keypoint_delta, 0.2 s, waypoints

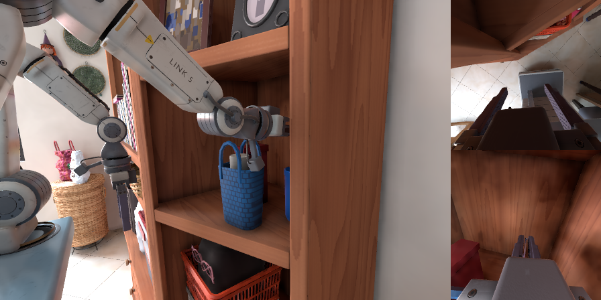R 177 52 534, 76 20 61, 63 -4 -77, 9. L -288 266 555, 0 100 0, 51 0 -86, 80. Camera 272, -1 16 99, 100 5 0

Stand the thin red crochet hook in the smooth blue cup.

R513541503496526493486528508
